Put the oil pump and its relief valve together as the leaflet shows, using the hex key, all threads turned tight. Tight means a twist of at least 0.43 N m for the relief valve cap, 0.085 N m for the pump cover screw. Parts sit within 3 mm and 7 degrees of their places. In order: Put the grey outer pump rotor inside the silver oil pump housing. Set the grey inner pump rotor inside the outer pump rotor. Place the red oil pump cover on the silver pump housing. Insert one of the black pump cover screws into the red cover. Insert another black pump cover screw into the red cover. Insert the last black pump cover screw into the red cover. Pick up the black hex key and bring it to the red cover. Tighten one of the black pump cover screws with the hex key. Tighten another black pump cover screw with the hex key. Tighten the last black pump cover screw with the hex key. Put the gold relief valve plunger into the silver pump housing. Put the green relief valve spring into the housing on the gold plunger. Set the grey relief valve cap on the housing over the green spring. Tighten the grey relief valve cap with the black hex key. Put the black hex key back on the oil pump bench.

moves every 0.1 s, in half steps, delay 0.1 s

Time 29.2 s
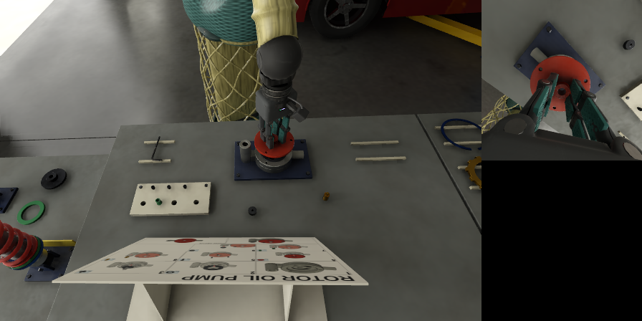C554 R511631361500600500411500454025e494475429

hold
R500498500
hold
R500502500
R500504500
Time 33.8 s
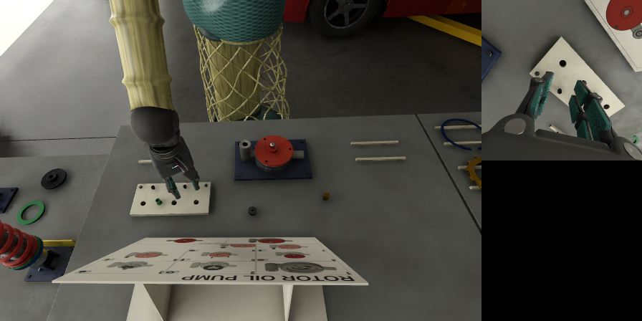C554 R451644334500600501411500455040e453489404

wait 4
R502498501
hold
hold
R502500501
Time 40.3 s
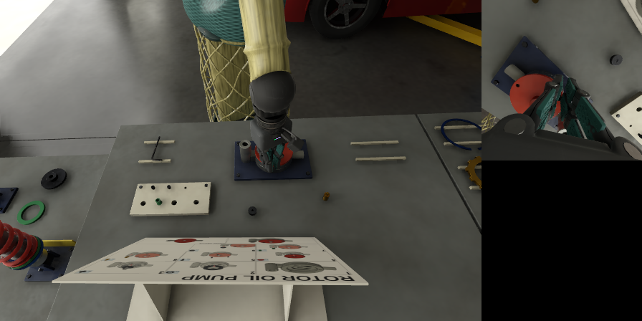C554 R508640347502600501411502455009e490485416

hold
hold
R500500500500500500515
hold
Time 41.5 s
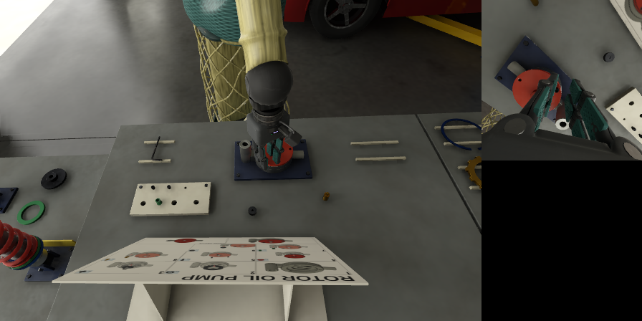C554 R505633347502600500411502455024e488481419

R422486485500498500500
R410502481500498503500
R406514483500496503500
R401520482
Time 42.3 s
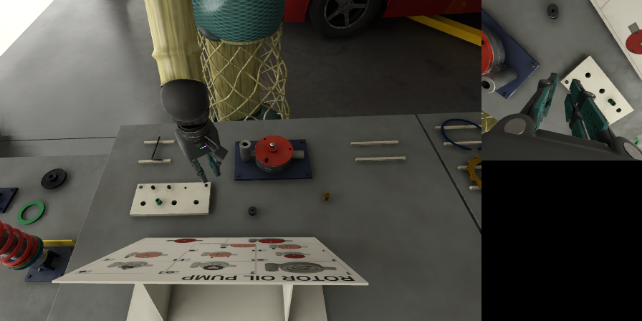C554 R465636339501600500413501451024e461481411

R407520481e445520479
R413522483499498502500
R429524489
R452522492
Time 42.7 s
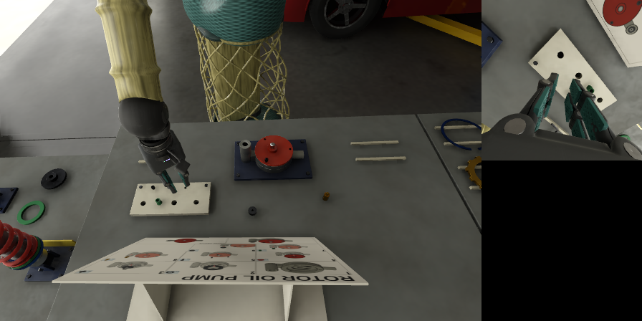C554 R447641336500600501414501449024e449485407

R475516495
R493508499
R502502501
R502500501
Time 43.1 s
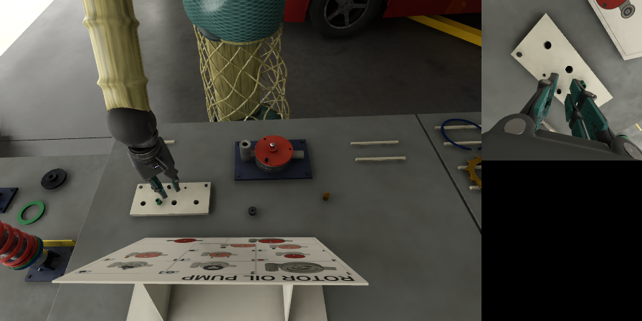C554 R440645335500600500414500449024e444489404

hold
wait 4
R503498500
hold
hold
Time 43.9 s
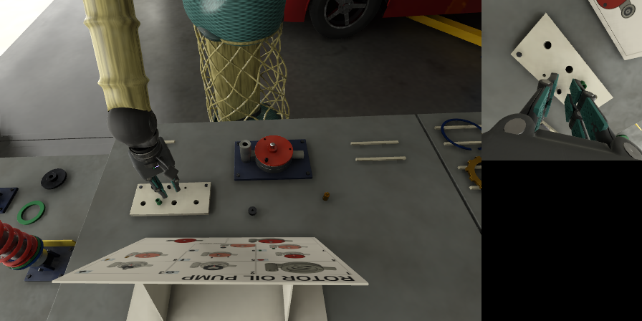C554 R440645335500600500414500449024e444489404

hold
R502506501
R502514501
R502522501
R502524501
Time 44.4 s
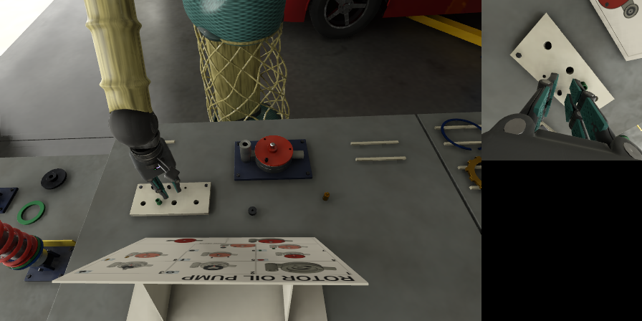C554 R441646335500600500414500449024e444490403

R500516503
R499506502500498500500
R500502500
hold
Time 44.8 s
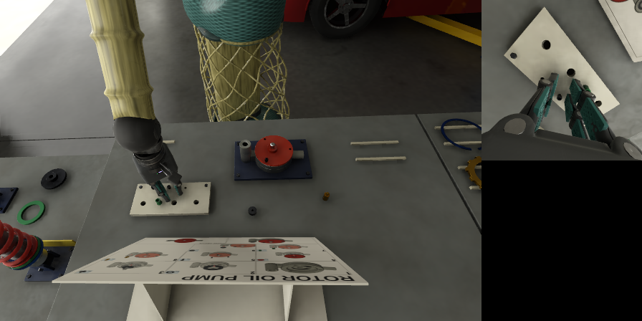C554 R441650335500600500414500449024e444492402

hold
hold
R500498503500500500476
hold
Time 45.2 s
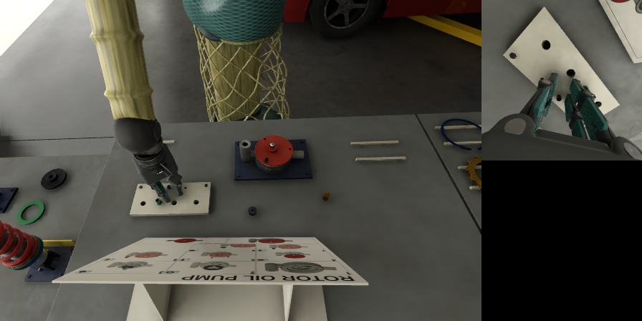C554 R441650335500600500414500448024e444492401

hold
hold
hold
R500496500
R500490500
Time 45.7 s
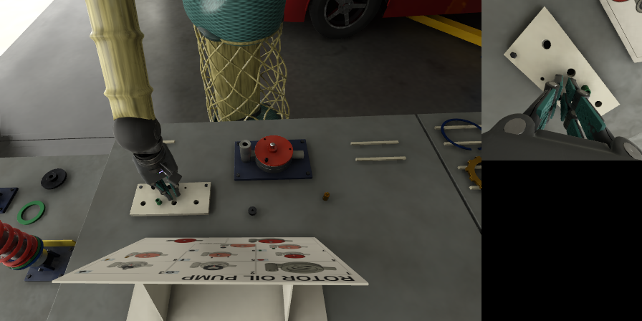C554 R441650335500600500414500448009e444492401

R502480501
R503472503
R506462502
R513456503
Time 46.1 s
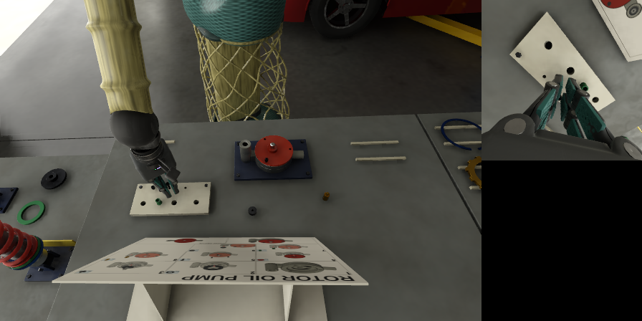C554 R441645335500600500414500448009e444490403

R532454508
R555458514
R580464519
R595470526
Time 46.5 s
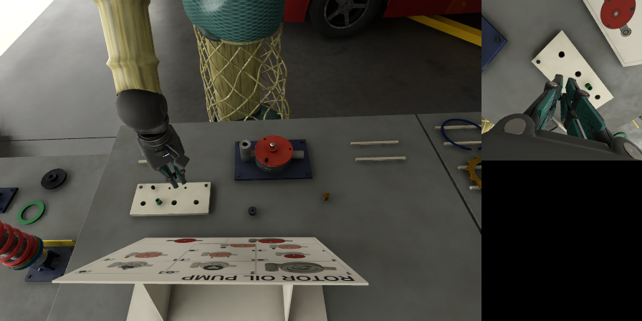C554 R450636337500600500414500448009e449483409

R604472528
R604472528
R604474528
R604474528
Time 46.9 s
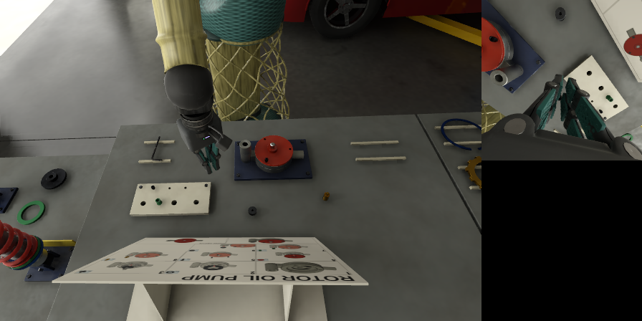C554 R472630343499600500414500448009e464477415

R602478526
R602482526e568492530
R602490526
R604498528
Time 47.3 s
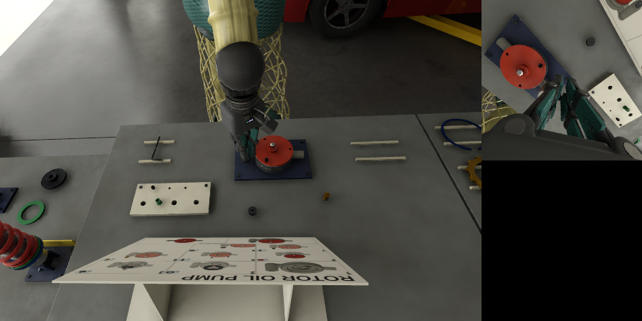C554 R495625349500600500414500448009e479474422

R604506528
R599514527
R589526523
R573534518
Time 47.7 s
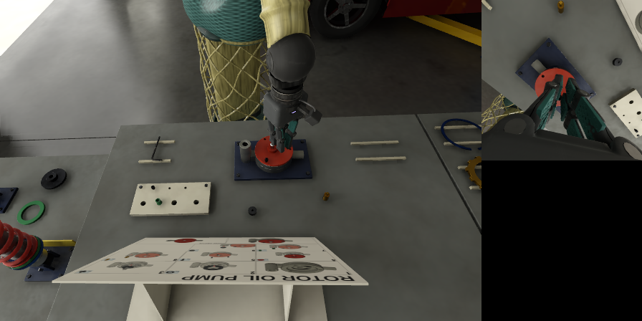C554 R518628354499600500414500448009e494476427

R548536513
R526534509
R510520503
R504508501
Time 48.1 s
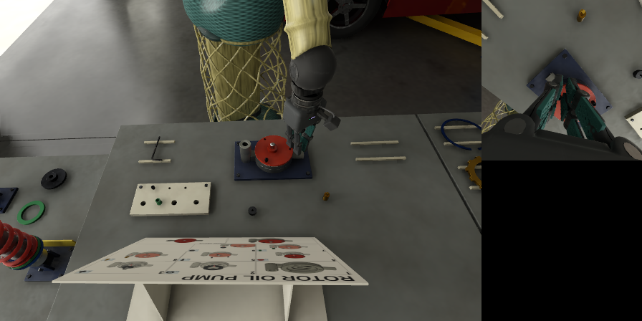C554 R527635357500600501414500448009e502482426

hold
R500500500
hold
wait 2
R499498502
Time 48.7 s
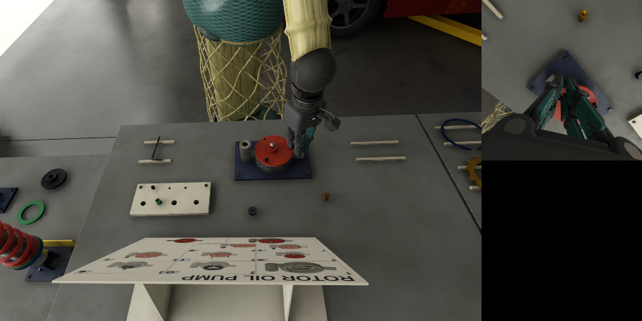C554 R527636357500600500414500448009e503482426

hold
R497500500
hold
hold
hold
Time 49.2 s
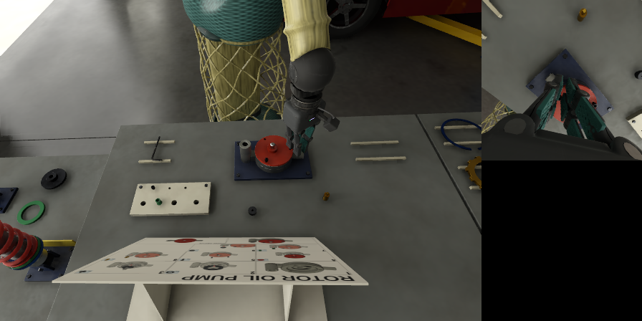C554 R527636357500600500414500448009e502482426

R500502503502500501500
R497504503505500504500
R496508502506500505500
R497508503505500504500
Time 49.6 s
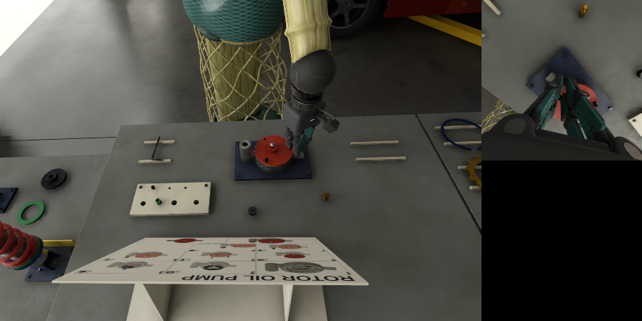C554 R526636357498600503414500448009e503483425

R497508503503500503500
R499506502
R500506500
R500510500
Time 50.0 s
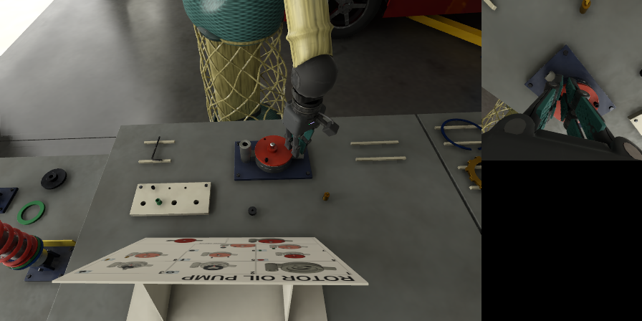C554 R526638357497600505414500448009e504485424

R500512500
R500510500
R500508500
hold
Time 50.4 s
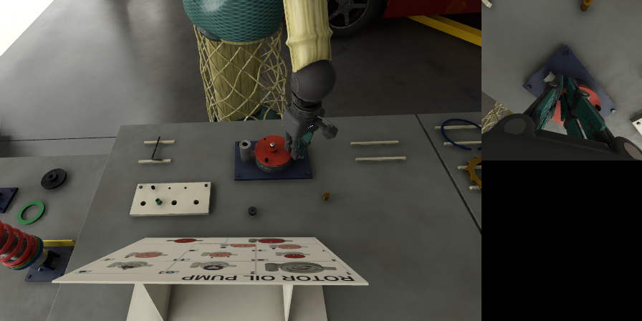C554 R526640357497600505414500448009e505486423

R502504501
hold
hold
R500504500500500500515
hold
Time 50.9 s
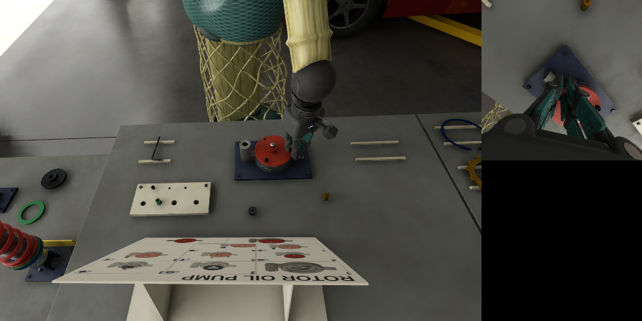C554 R526640357497600505414500448009e505486423

hold
hold
R500492503
R499484502
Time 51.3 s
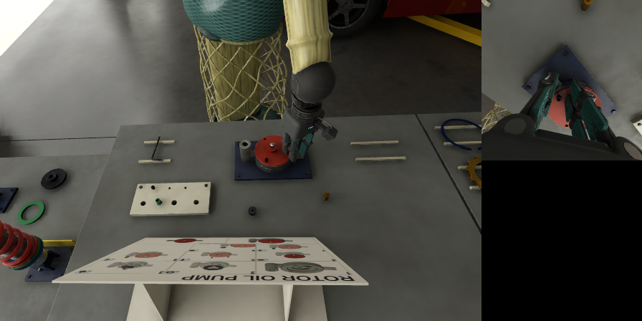C554 R526641357497600505414500448024e505487423

R490470497499504502500
R474458494499508502500
R449456490498516499500
R421464483498524499500
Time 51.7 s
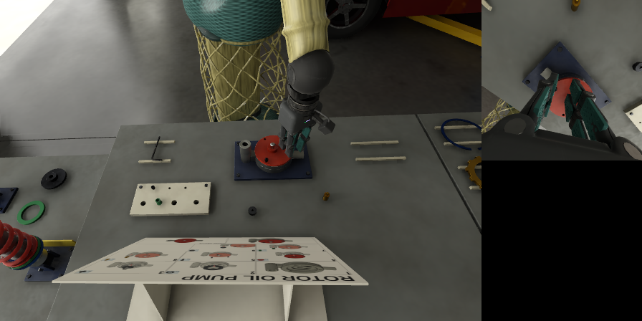C554 R522634357496600504412499452024e503483426

R396478475499532502500e458480497
R389490475499534502500e459488490
R382498474497536500500e453494482
R382502474497536500500e454498478
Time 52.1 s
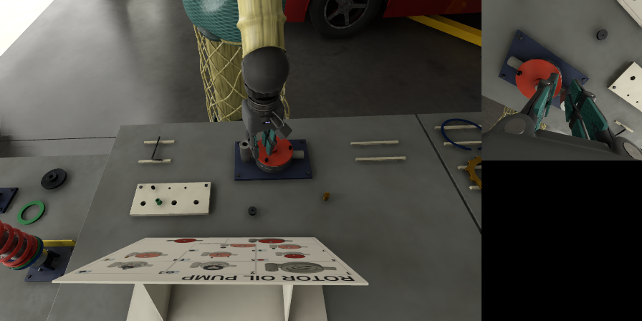C554 R499630351498600503403499475024e493478425

R384506475499536502500
R391512476499534502500
R395518477497532500500
R395520477497532500500
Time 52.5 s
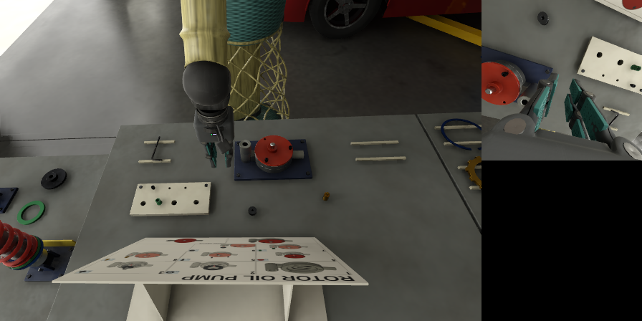C554 R477631346498600503400499499024e482478419

R395520477499532502500
R398520476499532502500
R400520478497530500500
R400520478496530502500
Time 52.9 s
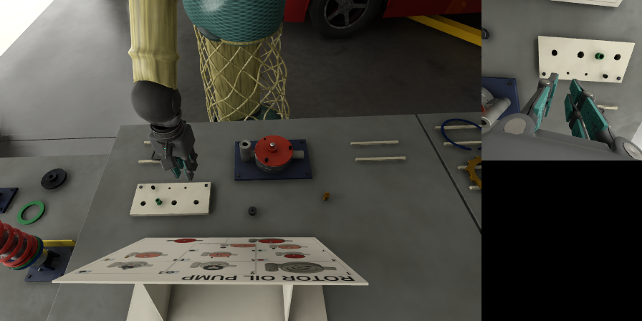C554 R451636340499600502404499527024e470482412

R403520480497530500500
R413522481499528502500
R427524485499522502500e475528474
R452522489499514502500
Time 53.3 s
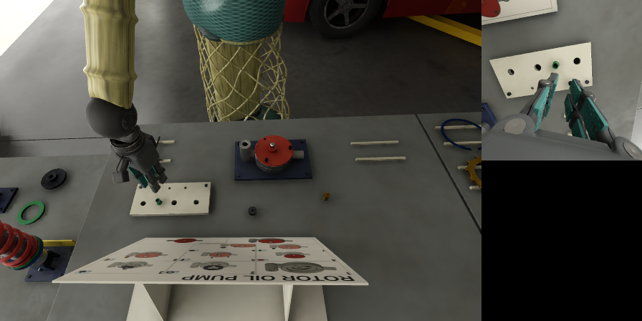C554 R430641336500600501412499547024e459488405

R475514495499508502500
R493508499
hold
hold
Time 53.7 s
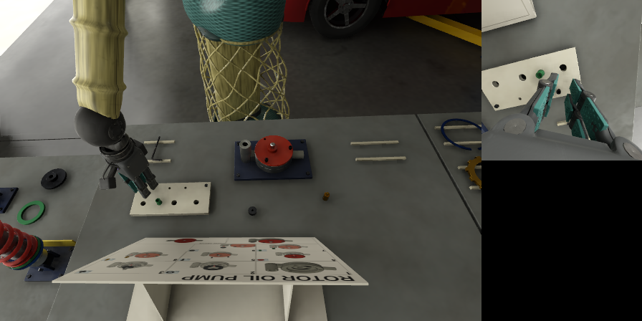C554 R425645335499600501414499551024e456491402

hold
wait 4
R503506500
R503514500
R502522501
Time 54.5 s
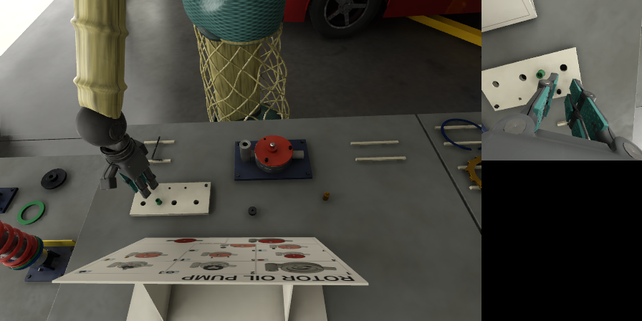C554 R425645335499600500414499551024e456492402

R499524502
R500516500
R500506500
R502502501
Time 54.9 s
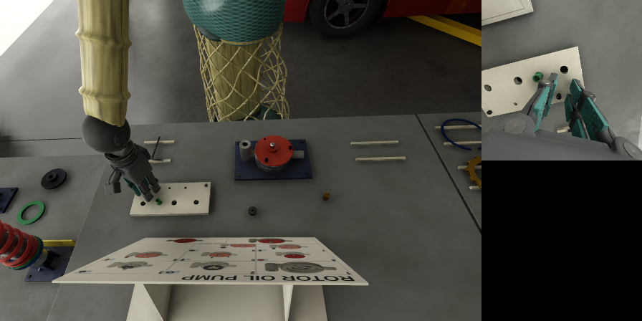C554 R425649335499600501414499551024e456495400

hold
hold
hold
R500498500500500500476
hold
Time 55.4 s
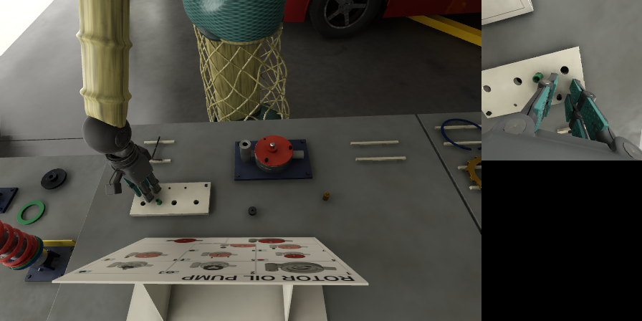C554 R425650335499600501414499551024e455495399

hold
hold
hold
hold
Re482496503
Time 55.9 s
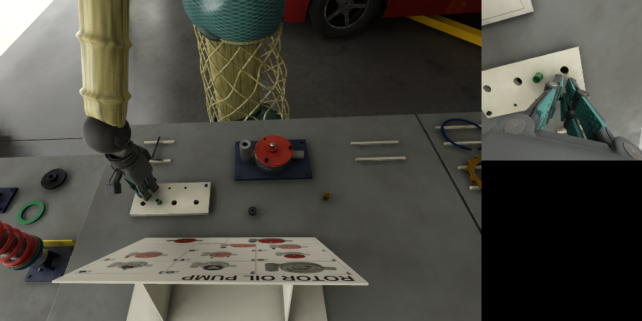C554 R425650335499600501414499551009e455495399

Re458492504
R499498502e445490507
Re440492508
Re442494507
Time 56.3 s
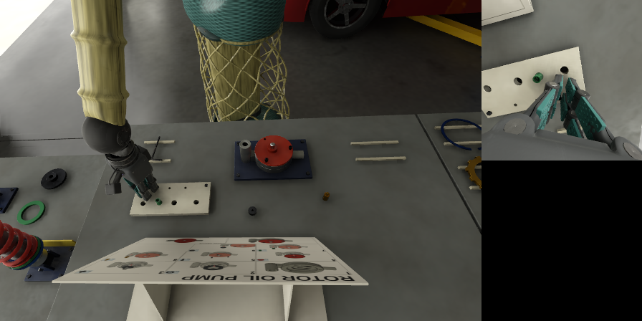C554 R425650335499600501414499551009e448494400

Re442496507
Re442498507
Re441500509
Re441502509
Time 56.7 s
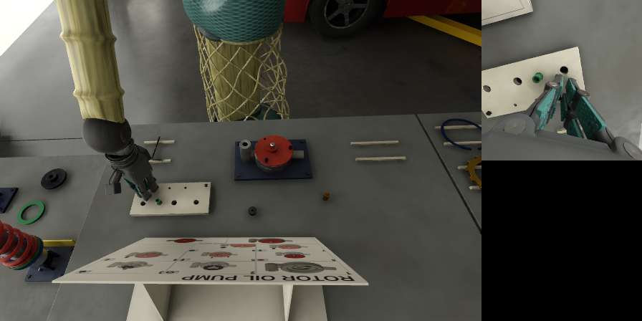C554 R425650335499600501414499551009e435493402

Re441504509
R500498500e441504509
R500498500e447506508
R500494500e468502508
